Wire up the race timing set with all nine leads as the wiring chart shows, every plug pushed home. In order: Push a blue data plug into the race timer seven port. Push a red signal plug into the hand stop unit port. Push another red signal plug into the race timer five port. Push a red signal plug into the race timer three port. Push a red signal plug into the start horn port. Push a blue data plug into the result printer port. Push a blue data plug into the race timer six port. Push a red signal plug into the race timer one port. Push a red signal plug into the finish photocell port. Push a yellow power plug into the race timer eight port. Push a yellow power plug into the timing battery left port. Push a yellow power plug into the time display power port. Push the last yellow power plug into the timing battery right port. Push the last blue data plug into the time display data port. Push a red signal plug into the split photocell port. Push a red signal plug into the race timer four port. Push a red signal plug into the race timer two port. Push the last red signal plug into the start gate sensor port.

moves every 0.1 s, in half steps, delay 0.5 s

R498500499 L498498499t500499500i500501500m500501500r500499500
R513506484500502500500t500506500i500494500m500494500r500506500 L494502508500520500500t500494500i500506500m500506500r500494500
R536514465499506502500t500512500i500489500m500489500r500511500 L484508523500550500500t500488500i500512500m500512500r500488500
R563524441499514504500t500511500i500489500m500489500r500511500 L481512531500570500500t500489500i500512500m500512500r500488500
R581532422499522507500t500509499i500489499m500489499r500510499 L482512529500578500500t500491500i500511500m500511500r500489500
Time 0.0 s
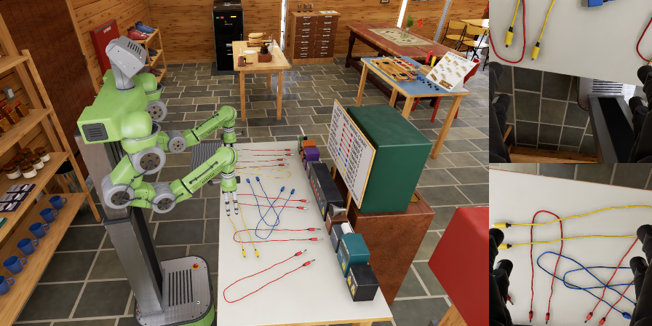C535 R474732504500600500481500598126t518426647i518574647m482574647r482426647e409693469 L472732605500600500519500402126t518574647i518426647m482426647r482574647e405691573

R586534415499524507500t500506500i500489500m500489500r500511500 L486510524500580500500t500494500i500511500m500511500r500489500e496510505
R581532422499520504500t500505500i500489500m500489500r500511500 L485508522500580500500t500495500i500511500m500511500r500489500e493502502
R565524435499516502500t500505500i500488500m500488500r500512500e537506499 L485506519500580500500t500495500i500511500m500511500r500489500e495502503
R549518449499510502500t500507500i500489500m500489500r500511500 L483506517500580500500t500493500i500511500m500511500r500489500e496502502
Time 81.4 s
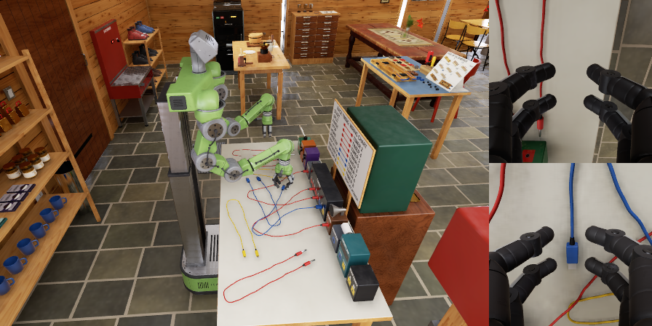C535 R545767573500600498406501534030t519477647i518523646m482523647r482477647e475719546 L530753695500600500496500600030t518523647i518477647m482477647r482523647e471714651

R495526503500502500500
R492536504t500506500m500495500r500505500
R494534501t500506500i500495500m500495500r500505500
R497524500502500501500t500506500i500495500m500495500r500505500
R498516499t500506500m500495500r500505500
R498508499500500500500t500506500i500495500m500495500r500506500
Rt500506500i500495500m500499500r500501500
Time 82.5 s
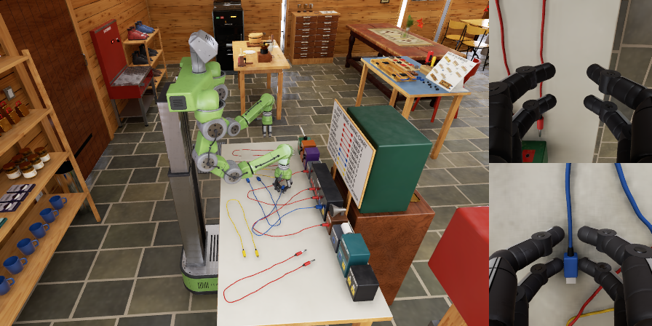C535 R544775574499600499406499535010t519489647i518514646m482515647r482485647e474722546 L530753695500600500496500600030t518523647i518477647m482477647r482523647e471714651

Rt500505500i500494500
Ri500493499
Ri500491498
Rt500518490i500476486m500480491r500522490
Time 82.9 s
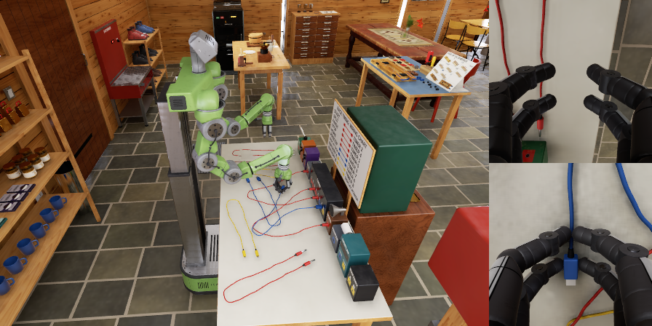C535 R544775574499600498406500535000t519494647i518509647m482515646r482485647e474722546 L530753695500600500496500600030t518523647i518477647m482477647r482523647e471714651

Rt500531479i500458469m500461476r500540474
Rt499540467i500448450m500451460r500550458
Rr500549459
Ri500449451m500452461
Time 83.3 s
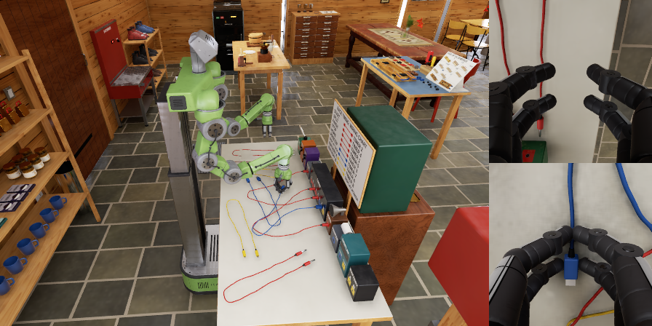C535 R544775574499600498406500535000t519496648i518508649m482516646r482485647e474722546 L530753695500600500496500600030t518523647i518477647m482477647r482523647e471714651

Rt500538469m500452462r500548460
hold
hold
R498496499
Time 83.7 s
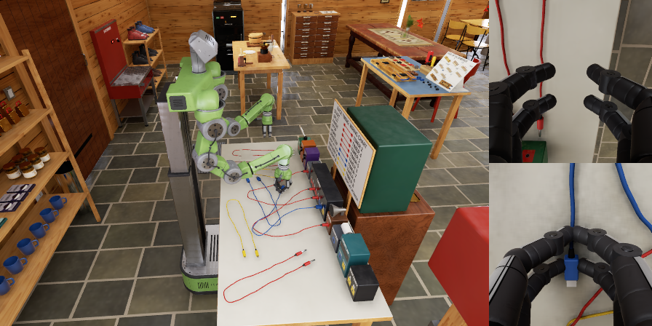C535 R544775574499600498406500535000t519498647i518507648m482513645r482488646e474722546 L530753695500600500496500600030t518523647i518477647m482477647r482523647e471714651

R500486497
R498456496500502500500
R500426490500504500500
R504402463500514500500
R510398431500524500500
R517418399500532500500
R528448376500538500500
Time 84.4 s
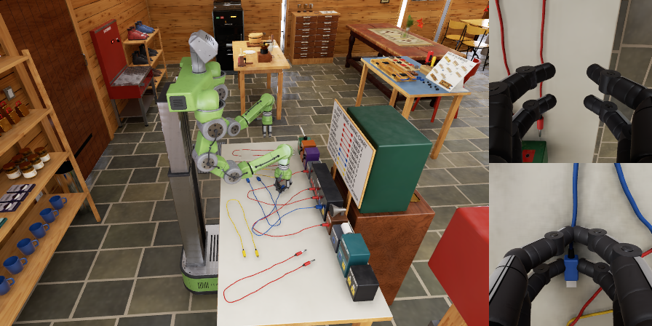C535 R544774574499600498406500535000t519499647i518507648m482513645r482488646e474721546 L530753695500600500496500600030t518523647i518477647m482477647r482523647e471714651

R534476363500544500500
R533494360500548500500
R522506358499550502500
R507510357499552502500
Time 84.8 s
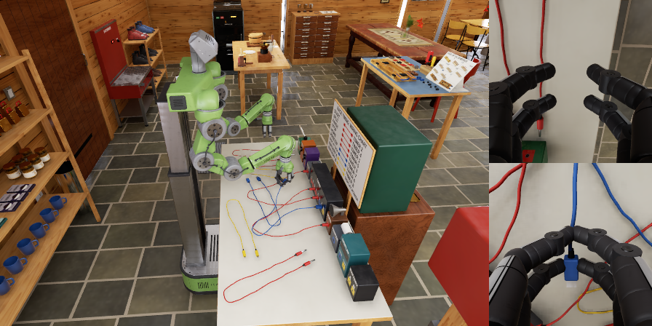C535 R546754564500600499411500546000t519499647i518507648m482513645r482488646e475712544 L530753695500600500496500600030t518523647i518477647m482477647r482523647e471714651

R496510355498554499500
R490512356498554499500
R500514356498550499500
R517516357498546499500
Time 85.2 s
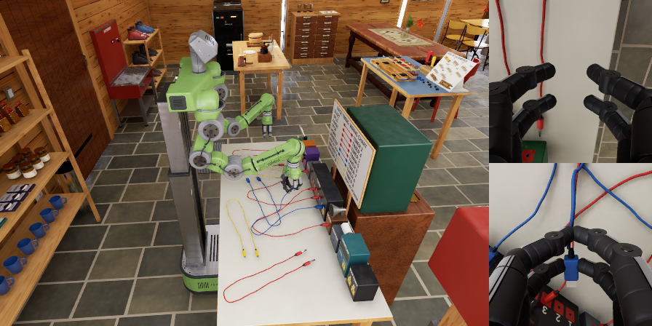C535 R552749540499600500427500569000t519499647i518507648m482513645r482488646e479710539 L530753695500600500496500600030t518523647i518477647m482477647r482523647e471714651

R542520365497542500500
R558524377497538500500
R566534402497530497500
R565546429497520497500e559472455 Le500502500
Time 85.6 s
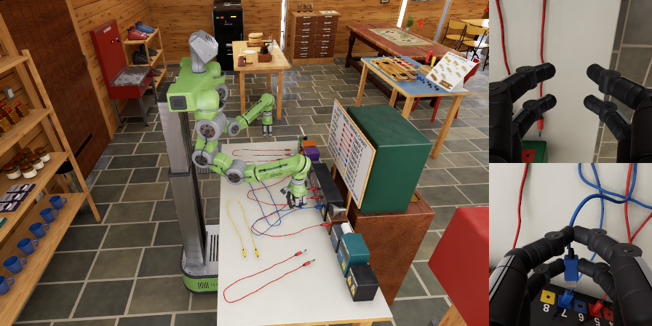C535 R552752511499600501457499591000t519499647i518507648m482513645r482488646e482712531 L530753695500600500496500600030t518523647i518477647m482477647r482523647e471714651

R553548463497510497500
R537542489
R520526501
hold
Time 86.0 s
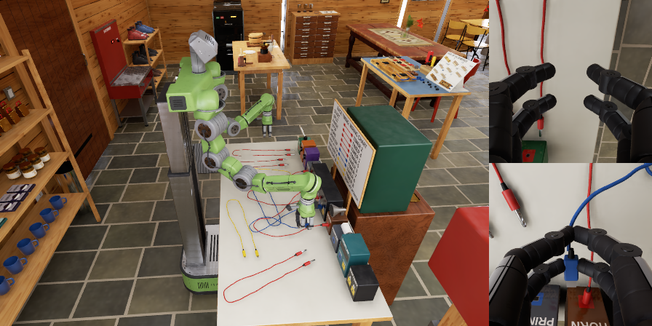C535 R560756483498600501487499599000t519499647i518508648m482513645r482488646e495711518 L530753695500600500496500600030t518523647i518477647m482477647r482523647e471714651

hold
hold
hold
hold
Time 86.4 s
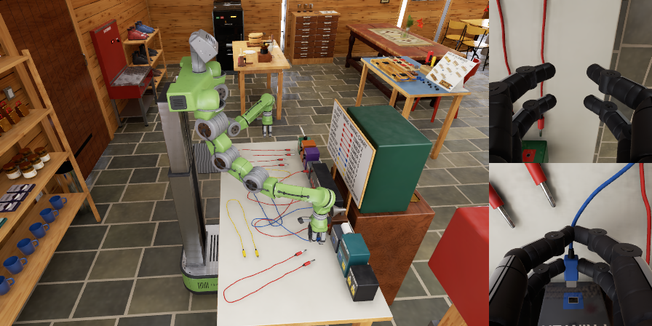C535 R571766473498600501496499600000t519499647i518508648m482513645r482488646e505707511 L530753694500600500496500600030t518523647i518477647m482477647r482523647e471714651

hold
R496500502
hold
hold
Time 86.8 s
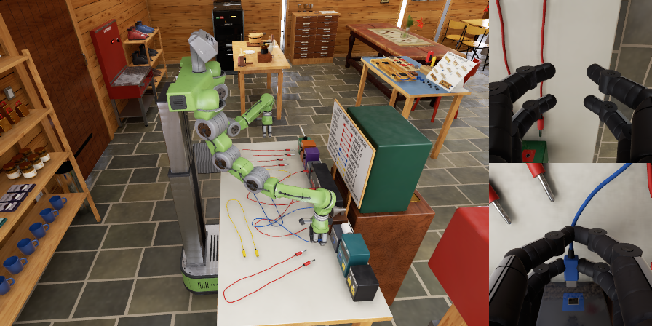C535 R572767473499600500496500600000t519499647i518508648m482513645r482488646e505707512 L530753694500600500496500600030t518523647i518477647m482477647r482523647e471714651

hold
R519498502500498503500
R537500502499496504500
R540498501
R526498503
R514496501
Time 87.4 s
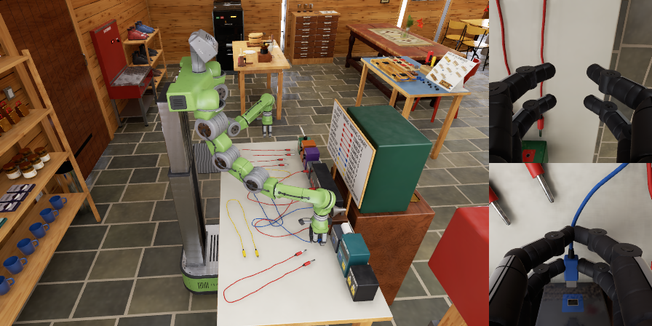C535 R572767474499600500496500600000t519499647i518508648m482513645r482488646e505707512 L530753694500600500496500600030t518523647i518477647m482477647r482523647e471714651

R507496501
R506496502
R507496501
hold
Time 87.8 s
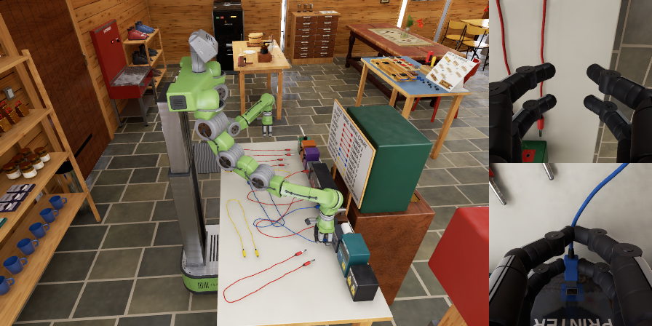C535 R578768474497600500494500600000t519499647i518508648m482513645r482488646e511703510 L530753694500600500496500600030t518523647i518477647m482477647r482523647e471714651

hold
hold
R512496502
R522494502
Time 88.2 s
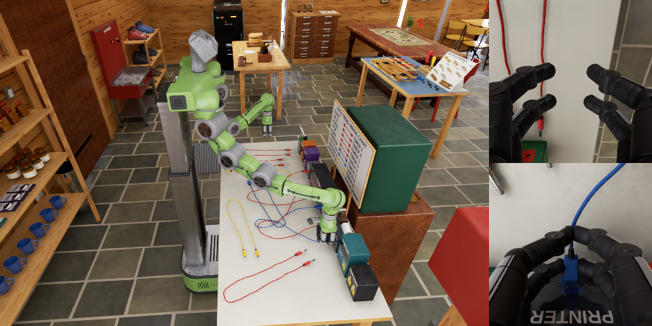C535 R580767474497600500494500600000t519499647i518508648m482513645r482488646e513701510 L530753694500600500496500600030t518523647i518477647m482477647r482523647e471714651

R524492502
R523490500
R526490500
R526490500
R526490500
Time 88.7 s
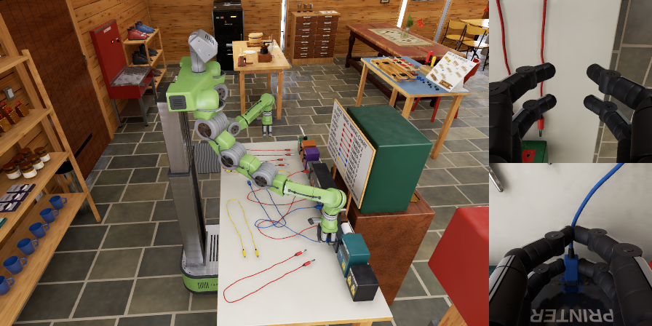C535 R581767474497600500494500600000t519499646i518507648m482513645r482488646e514700509 L530753694500600500496500600030t518523647i518477647m482477647r482523647e471714651

hold
hold
R506494499
R496496499
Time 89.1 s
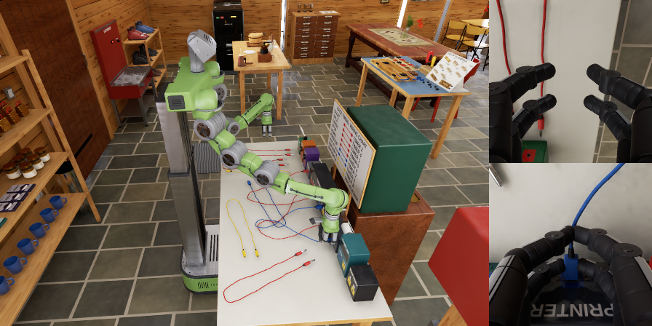C535 R583767474496600500494500600000t519499646i518508648m482513645r482488645e518696508 L530753694500600500496500600030t518523647i518477647m482477647r482523647e471714651

R496496499
hold
hold
R499496502
